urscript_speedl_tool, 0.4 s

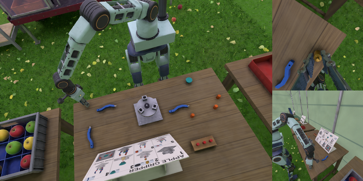R -437 836 406, 0 100 0, -87 0 50, 23. Base. Camera 1725, -10 86 50, 99 12 0

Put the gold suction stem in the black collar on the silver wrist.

speedl(in_tool([0.001, 0.002, -0.038, 0.00, 0.00, 0.00]), a=5)
rq_move(254)
set_base([0.000, 0.000, 0.000])
